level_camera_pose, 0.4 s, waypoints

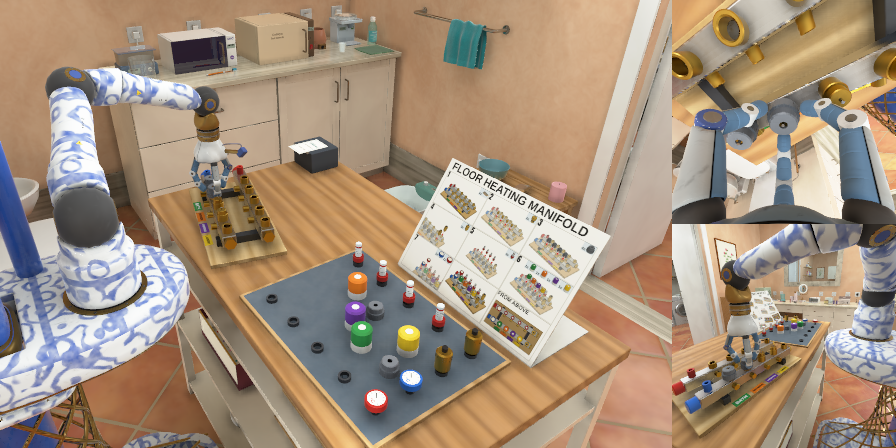R -337 699 1337, -1 100 0, -60 0 -80, 44, tips 0 -30 146, 26 15 146, -26 15 147. Base. Camera 801, 1 52 85, 100 -1 0
R416675584499600500440500420044t500500500i500500500m500500500 B500500500

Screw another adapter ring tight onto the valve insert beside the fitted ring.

R416674584499600500475500403044t500500501
